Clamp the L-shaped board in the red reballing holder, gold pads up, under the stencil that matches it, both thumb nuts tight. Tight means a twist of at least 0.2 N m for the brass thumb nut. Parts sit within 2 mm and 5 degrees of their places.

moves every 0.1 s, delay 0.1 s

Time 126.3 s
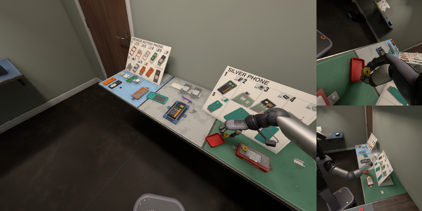C547 R588629316499600499402499522017t513524604i517555605m503553605r490548602e607571242

R564498456498445501500
R563498457498445500500
R561499458497447500500
R557500461497451500500
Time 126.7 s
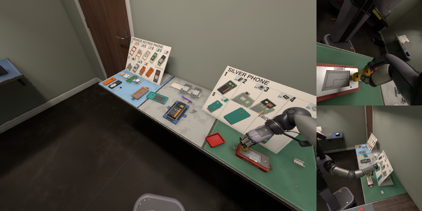C547 R607629303499600499406499466017t513524604i517555605m503553605r490548602e606571247

R546502468497460500500
R534504476498470499500
R520506486
R510507492499490499500
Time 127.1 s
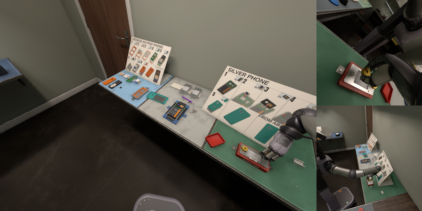C547 R621630294499600498427498431017t513524604i517555605m503553605r490548602e606571249

R503505497499496499500
hold
hold
hold
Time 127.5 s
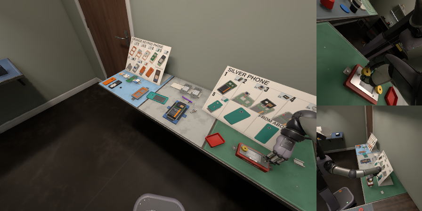C547 R623632292500600497431498427017t513524604i517555605m503553605r490548602e606571249

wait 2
R499503500
R499507500
R499509500
R499509500
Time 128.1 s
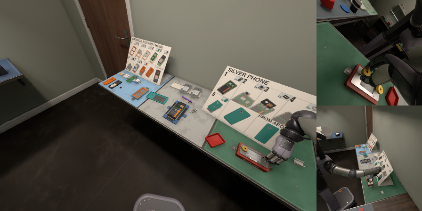C547 R623633292500600497431498427017t513524604i517555605m503553605r490548602e606571250

R499507500
hold
R499502499
hold
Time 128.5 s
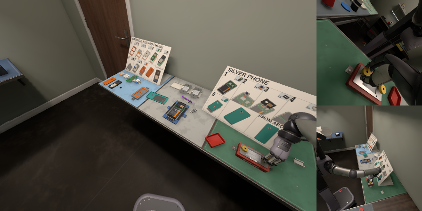C547 R623635292500600497431498427017t513524604i517555605m503553605r490548602e605572250

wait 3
R499499500
hold
R499500500t499511497i500492498m500496499
R499501500
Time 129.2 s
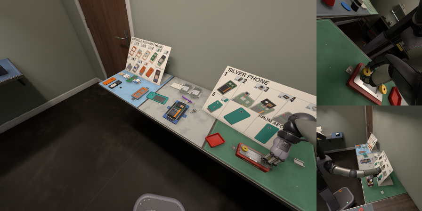C547 R623636292500600497431498427017t513524604i517555605m503553605r490548602e605572250

R499503500
R499504500
R499504500
R499503500
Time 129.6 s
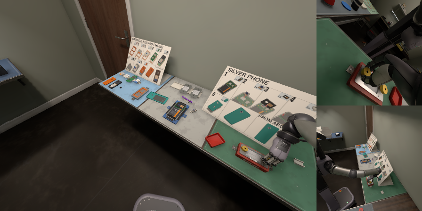C547 R623637292500600497431498427017t511524604i518555605m503554606r490548602e605572251

hold
hold
R499500500
hold
Rt502511497
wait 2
R499500500500514500500t502515496i500490497m501494498e502506496
R499500499500530500500t502516495i500489496
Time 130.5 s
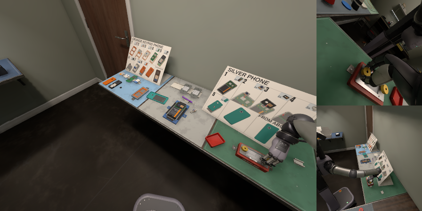C547 R623637293500600497430498429017t512524604i518555605m503553606r490548602e605573251

R500500499500550500500t502517495m501493498
R500500499500563500500i499489497
R500500499500571500500
R500500499500575500500
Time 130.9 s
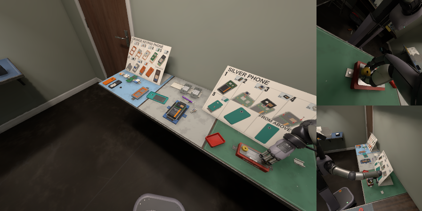C547 R623637292499600497403498477017t511524604i519554605m504553606r490548602e608574243

R500500499500577501500
R499500499501578501500t504517495m500493497
R499500499501578501500
R499500499501578501500e486521424
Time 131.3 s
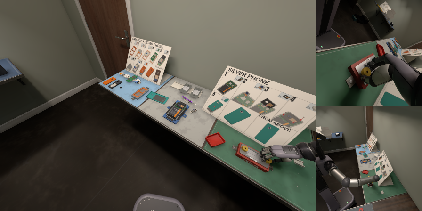C547 R623637292498600498415499553017t512525604i518555605m503553605r490548602e608579222

R498500499501578501500
R498500499501577500500
R498500499501573500500
R498500499502567500500
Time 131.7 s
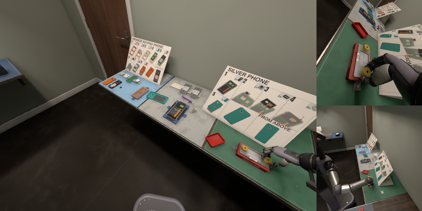C547 R623637292497600499479500598016t512525604i518555605m503553605r490548602e603583203

R498500499502563500500e489499477
R497500500502562499500e492511487
R497500501502563499500e496519497
R498500501502568499500
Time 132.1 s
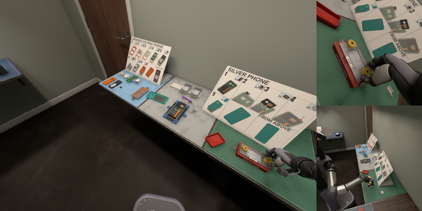C547 R623637292498600501543500590016t512525604i518555605m503553605r490548602e600584197

R498500501502572499500t504516495i499487496
R499500502501576498500
R499500502501577498500
R499500502500578497500
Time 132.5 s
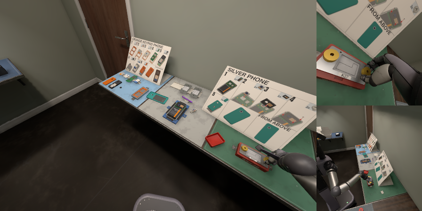C547 R622637293499600503593500536016t513525604i518555605m503553605r490548602e605585207

R499500502500577497500
R499499502499570497500
R499499502499560498500
R499499501499541498500
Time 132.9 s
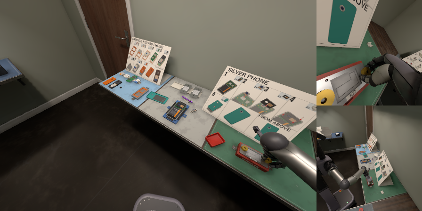C547 R623637293502600502593499463016t513525604i518555605m503553605r490548602e609577227

hold
hold
R500500501
hold
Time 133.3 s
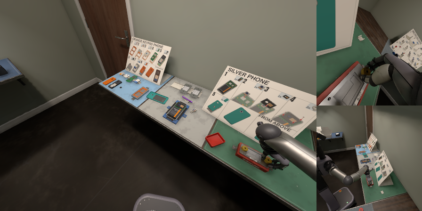C547 R623637293503600501584498446016t513525604i518555605m503553605r490548602e609575233

R500500501500501500500
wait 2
Rt502513496i499491497m500495498
Rt501504499i500497499m500498499
Rt500499500i500501500m500501500r500501500
Rt500498500i500502500m500502500r500503500
Rt500497500i500503500m500504500r500504500
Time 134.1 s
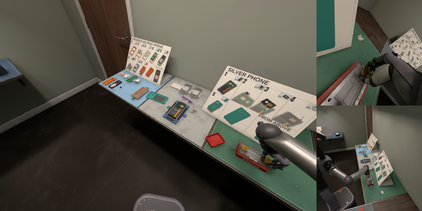C547 R623637293503600501583498445020t512522604i518556605m503554605r490549602e609575233

Rt501496500i500504500m500504500r500505500
Rt501494500i500505500m500507500r500509500
Rt500496500r500509500
Rr500508500
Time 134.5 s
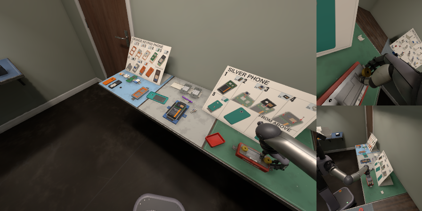C547 R623637293503600501583498445031t513517604i518561605m503561605r489558602e609575233

Rm501501500
R499499500500498500500i499500500
R499499500500486500500
R499498500500473500500
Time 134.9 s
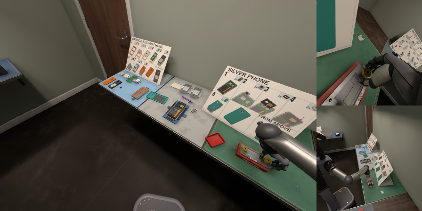C547 R623637293503600501585498447032t513517604i518562605m504562605r489562602e609575232

R499498499500467500500
R499498499500468500500
R499498499500471500500
R499499500500473500500
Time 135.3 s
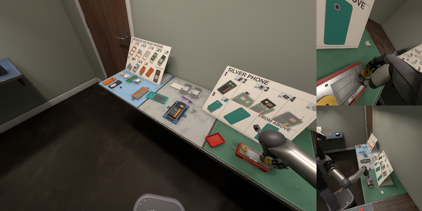C547 R623637293502600502597498478033t513517604i517562605m504562605r489562602e608579223

R499499500500474500500
R499499500500475499500
R499498500500475499500
R499498500500475500500
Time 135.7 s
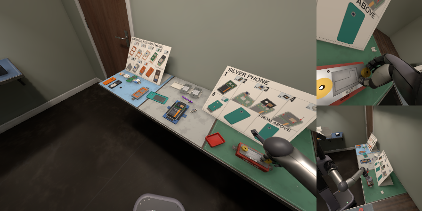C547 R623637293502600502600498504033t513517604i517562605m504562605r489562602e607582216

R499499500500475500500
R499499500500475500500
R499499499500475500500
R500499500500475500500
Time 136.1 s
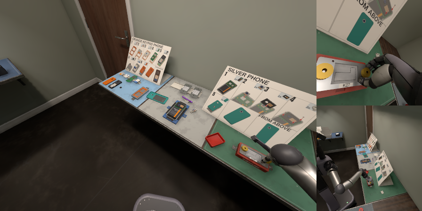C547 R622637293501600503595498530033t513517604i517562605m504562605r489562602e605585209

R500499499500475500500e492503480
R500499500500475500500
R499498500500475500500
R499498500500475499500
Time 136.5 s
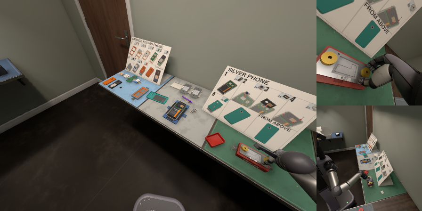C547 R623637293500600503584498554033t513517604i517562605m504562605r489562602e603586203

R499499500500475500500
R500499500500473500500
R500500500499463500500
R500499500499452500500
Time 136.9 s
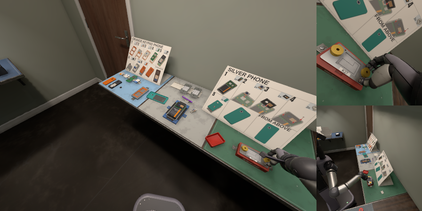C547 R622637292499600502565499576033t513517604i517562605m504562605r489562602e601586199

R500499500500443500500
R501498501501439499500
R501498501501436499500
R501497502502432499500
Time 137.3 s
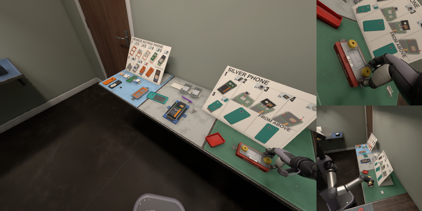C547 R623637292498600500511501599033t513517604i517562605m504562605r489562602e601585199

R500497502501428500500
R499497503502425500500
R498497503502423500500
R498497502502423500500
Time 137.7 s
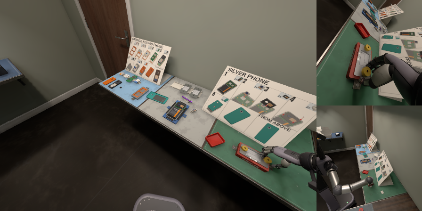C547 R623637292499600499440501580033t513517604i517562605m504562605r489562602e606583211

R499497502502423500500
R499498502501424500500
R499499502501424500500
R498499502500424500500
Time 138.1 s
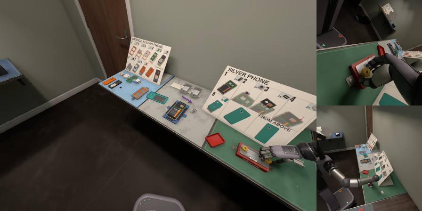C547 R623637292500600500401500512033t513517604i517562605m504562605r489562602e609576232

R498499501500427500500
R498499500500434500500
R498499500499447501500
R499500500499465500500
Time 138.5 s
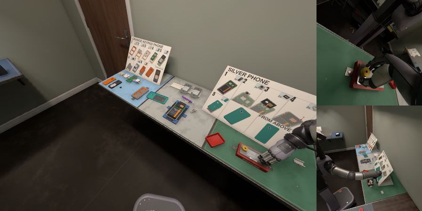C547 R623637292500600500417500445033t513517604i517562605m504562605r489562602e607572247

R499500500
hold
hold
hold
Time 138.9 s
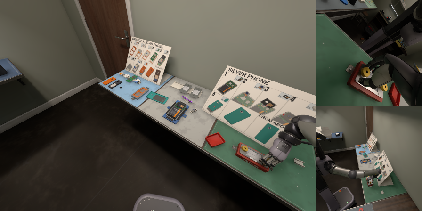C547 R623637293500600500427500432033t513517604i517562605m504562605r489562602e606571249

hold
Rt500505500i500495500m500495500r500495500
hold
Rt500505500i500495500m500495500r500495500
Rt500504500i500495500m500495500r500495500
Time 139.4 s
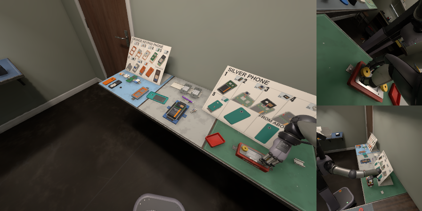C547 R623637293500600500427500432024t513521604i517558606m504557605r489558602e606571249

Rt500504500i500499500m500495500r500495500
Rt500504500m500495500r500494500
Rt500502499i500496499m500499499r500495500
Rt501509497i500492498m500498498r500496500
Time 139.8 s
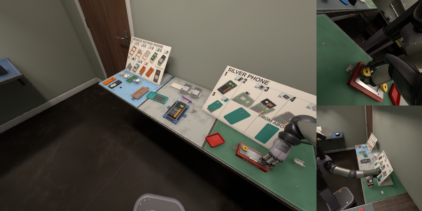C547 R623637293500600500427500432021t513523605i517557606m504555606r489551602e606572249

Rt501513496i500490497m500496498
Ri500491498
R499499500500505500500
R499499500500518500500
R499499500501535500500t500511497
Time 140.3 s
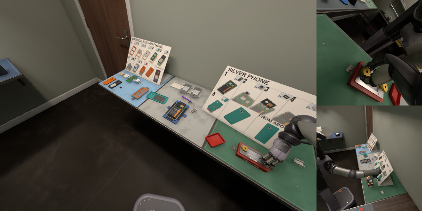C547 R623637293500600500425500433018t513524604i518556606m504554605r490549602e606572249

R499499500501552500500
R500499499501564500500
R500499499500571500500
R500499499500575501500t502512496i499491497m500495498
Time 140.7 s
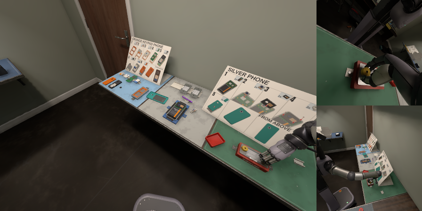C547 R623637293501600500402501479018t512524604i518555606m503555605r489549602e608574238

R499499500500576501500t503514496i499490497
R499499500501576501500t503515495i499489496m500494497e493529425
R499499500501576501500t503516495
R499499499501576500500i499489497
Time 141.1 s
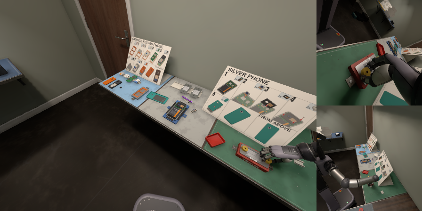C547 R623637293500600499416501554018t512524604i518555605m503554605r489549602e607581217

R500499499501577500500
R500498500501575500500
R499498500502571500500
R499499500502567499500e488500474
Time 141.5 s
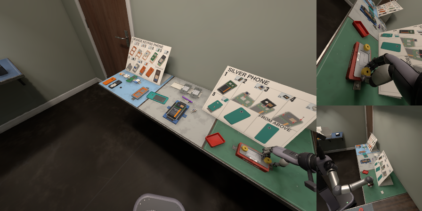C547 R623637292500600498480502598017t512525604i518555605m503554605r489549602e602585202

R498499500502567499500e491509485
R499499500501569499500
R499499501501572499500
R499499501501574499500
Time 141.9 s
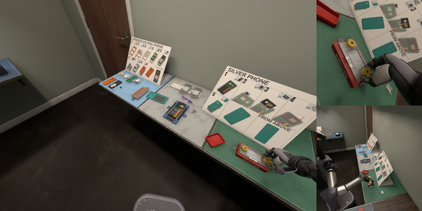C547 R622638292499600498547502588017t512525604i518556606m503555605r489549602e601587199

R499499501501576498500
R500499501501577498500
R500499501500577497500
R500499501499576497500t504515495i499487496
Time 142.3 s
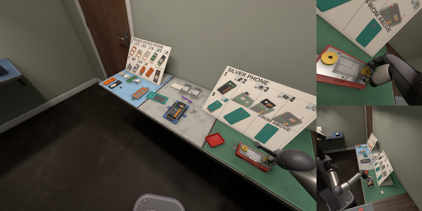C547 R622638293498600500596502529017t512525604i518556606m503555605r489549602e606584212

R500498500498570498500
R499498500498562498500
R499498500498545498500
hold
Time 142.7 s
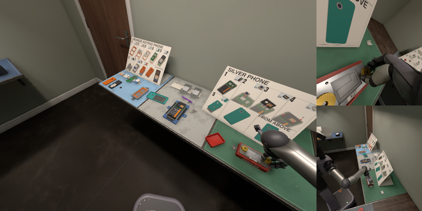C547 R623638293499600501591501459017t513525604i518555605m503554605r489549602e609576230

hold
hold
hold
hold
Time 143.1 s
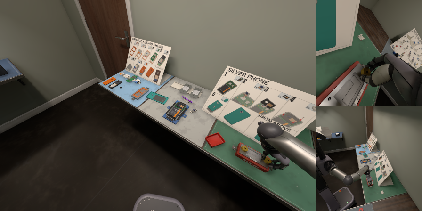C547 R622638292500600500584500445017t513525604i518555605m503554605r489549602e609575233

Rt503514496i499490497m501495499
Rt501506499i499496499m500498500
Rt500499500i500501500m500501500
Rt500498500i500502500m500502499r500502500
Rt500497500i500503500m500503500r500504500
Rt500496500i500504500m500504500r500505500
Rt500495500i500505500m500505500r500509500
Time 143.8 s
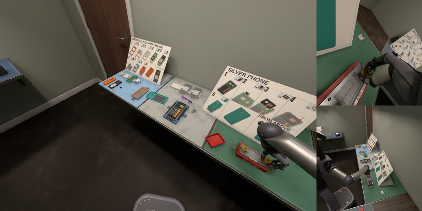C547 R622637292500600500584500445023t513522604i518558606m503557605r489552602e609575233

Ri500503500r500509500
Rm500502500r500508500
hold
R499499500500499500500
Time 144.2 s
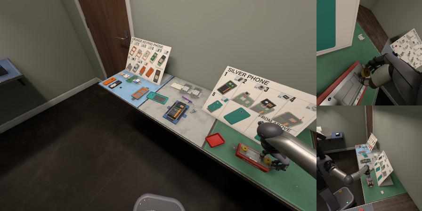C547 R622637293500600500584500445031t512518604i518562606m503561605r489561602e609575233

R499499500500489500500
R499499500500474500500
R499499499500456500500
R500498499500441500500
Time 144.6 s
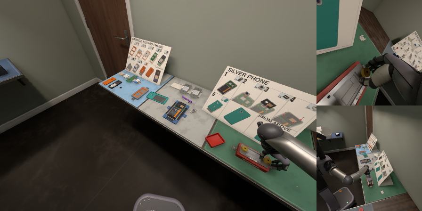C547 R623637292500600500590500457032t512517604i518562606m503561605r489562602e609577228

R499498499500432500500
R499497499501427500500
R499497499500425499500
R500497499501424499500
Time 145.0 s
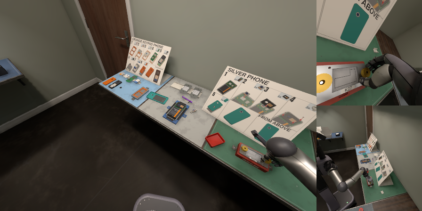C547 R622637293498600500597502524032t512517604i518562606m503561605r489562602e605586209

R500497499501425498500
R501497499502426499500
R501498500502428499500
R502498501502430500500
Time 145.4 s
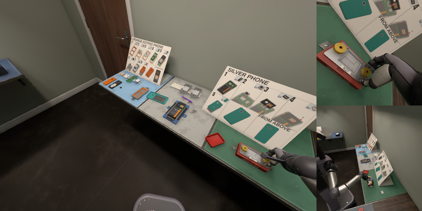C547 R622637292499600498551502586032t512517604i518562606m503561605r489562602e600589198

R502498502502430500500
R502497502502428500500
R501497502502426500500
R500497502503424501500
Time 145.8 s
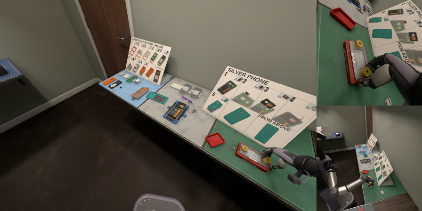C547 R623637292500600498481502598032t512517604i518562606m503561605r489562602e603587204

R499497503502423501500
R499498503502423501500
R499498502502424501500
R499498502501424501500
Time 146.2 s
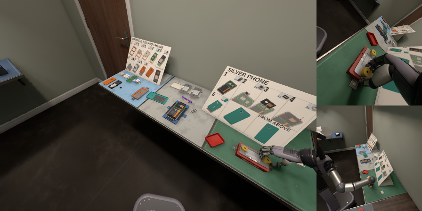C547 R623637292500600499416501555032t512517604i518562606m503561605r489562602e608579223

R498498502501424501500
R498499502500424500500
R498499501500428501500
R498500501500435500500
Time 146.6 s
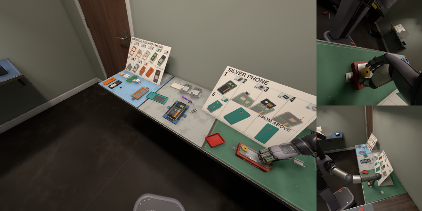C547 R623637292500600500402500479032t512517604i518562606m503561605r489562602e607572243

R498500500500450501500
R498500500499469500500
hold
hold
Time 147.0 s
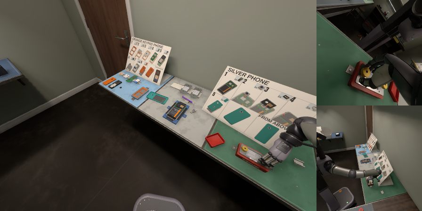C547 R623637293500600500425500434032t512517604i518562606m503561605r489562602e606570250

R499499500500498500500
hold
hold
hold
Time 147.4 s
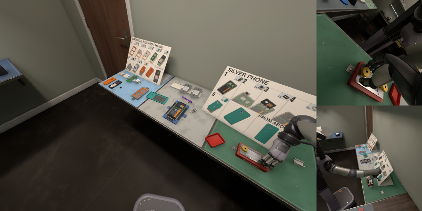C547 R623637293500600500427500432032t512517604i518562606m503561605r489562602e605570250

Rt500505500i499494499m500495500r500494500
hold
Ri500494500
Rt500504500i500496500m500495500r500494500
Ri500501500m500495500r500494500
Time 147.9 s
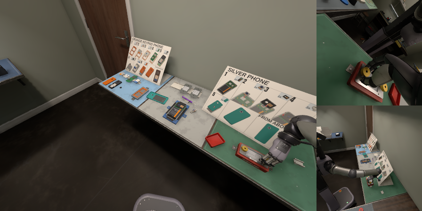C547 R623637293500600500427500432022t513522604i518557605m503557605r489557602e606570250

Rt500503500r500494500
Rt500499500m500495500r500494500
Rt500502500i500497500m500499500r500498500
Rt501507498i500494499m501498499
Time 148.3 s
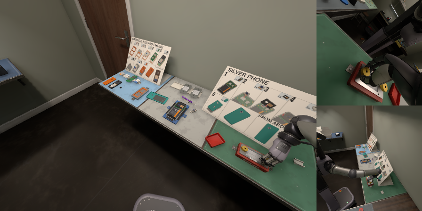C547 R623637293500600500427500432020t513523604i517558605m503553606r489549603e606570250

Rt501508498
R500499499500508500500t501508498i500495499
R500499499500522500500t501509498i500494499m500497499
R500499499500539500500t501511497i500493498m500496498e505508480
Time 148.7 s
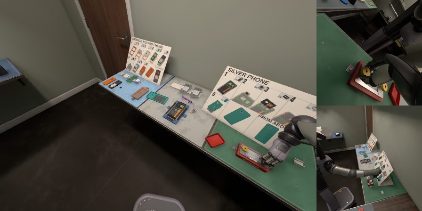C547 R623637293500600500423499437018t512524604i518556605m504553605r489550603e606570249

R500499499500555499500
R500499499500566500500t502512497i499492498m500495498r500499500
R500499499500572500500t503514496i499491498m500494498
R500499499501575500500t504515495i499490497
